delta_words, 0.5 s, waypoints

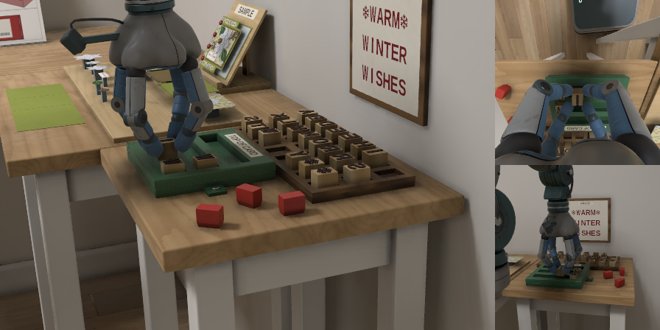R -116 280 930, 3 100 1, 43 -2 90, 30, tips 0 -24 158, 24 0 157, 0 24 158, -24 0 157. Base. Camera 337, -1 33 94, 100 4 0

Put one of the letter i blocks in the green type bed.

R left 1 down 1 away 1 tipaway 0 close 2t500501499i499500500m500499499r501500500 B500500500
